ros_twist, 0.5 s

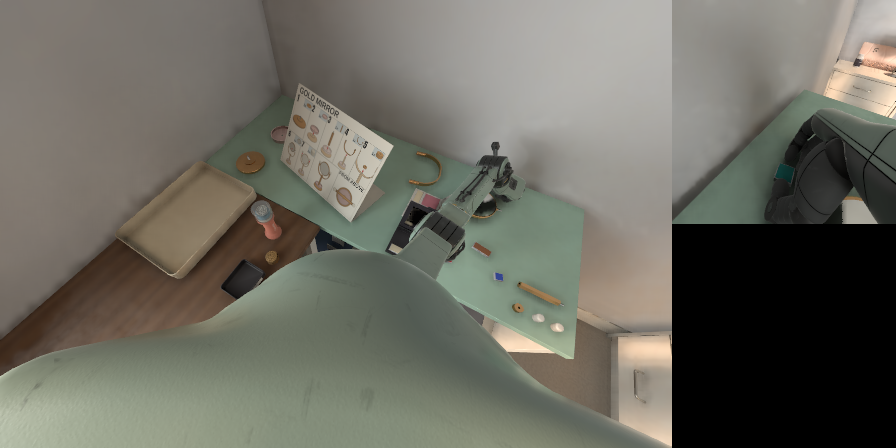R 724 -530 4, 43 -9 -90, -20 -98 0, 17, tips 23 31 128, 23 81 130, 8 53 89, -13 49 79. Base. Camera 94 10 719, 47 7 -88, 15 -99 0

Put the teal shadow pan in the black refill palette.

twist: {linear: {x: 0.000, y: -0.001, z: -0.002}, angular: {x: 0.00, y: 0.00, z: 0.00}}
gripper: {position: 0.009}
thumb: {thumb_x: 0.000, thumb_y: 0.007, thumb_z: 0.001}
index: {index_x: 0.002, index_y: -0.006, index_z: 0.002}
middle: {middle_x: -0.001, middle_y: 0.000, middle_z: 0.004}
ring: {ring_x: 0.000, ring_y: -0.002, ring_z: 0.005}
cmd_vel: {linear: {x: 0.000, y: 0.000}, angular: {z: 0.000}}
